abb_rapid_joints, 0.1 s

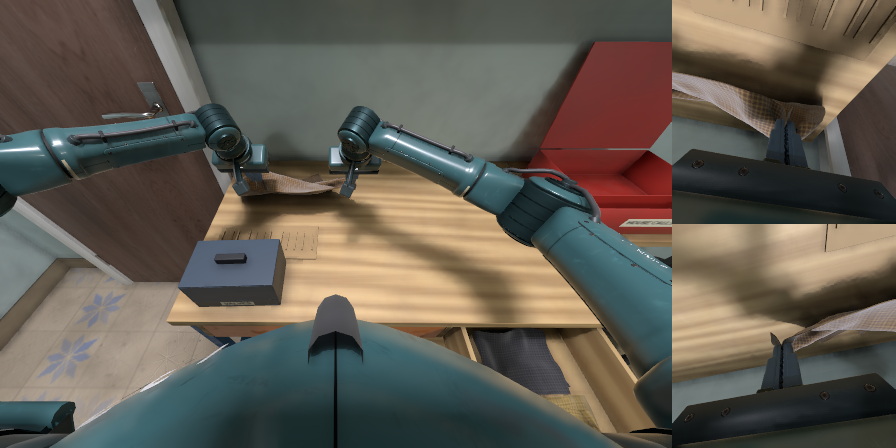R joints 71 15 -72 79 45 -83 59, 607 -40 907, 48 1 -88, -1 100 0, 2. L joints 89 41 -98 89 65 -64 56, 610 208 910, 48 0 -88, 0 100 0, 2. Torso joints 371. Base. Head 0 49. Camera 108 0 1296, 66 0 -75, 0 -100 0
T_ROB_R: MoveAbsJ [71.3,14.8,-72.5,78.8,45.0,-82.9,58.9], vmax, fine, tool0;
T_ROB_R: g_MoveTo 1.8;
T_ROB_L: MoveAbsJ [88.6,40.6,-97.6,88.8,65.3,-63.7,55.6], vmax, fine, tool0;
T_ROB_L: g_MoveTo 2.5;
Set_torso [370.8];
Set_base [0.0,0.0,0.0];
Set_head [-0.1,48.8];

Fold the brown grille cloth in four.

T_ROB_R: MoveAbsJ [70.5,19.1,-71.6,83.3,45.6,-83.6,58.5], vmax, fine, tool0;
T_ROB_R: g_MoveTo 0.0;
T_ROB_L: MoveAbsJ [88.5,38.3,-97.2,90.3,64.1,-65.6,59.1], vmax, fine, tool0;
T_ROB_L: g_MoveTo 0.0;
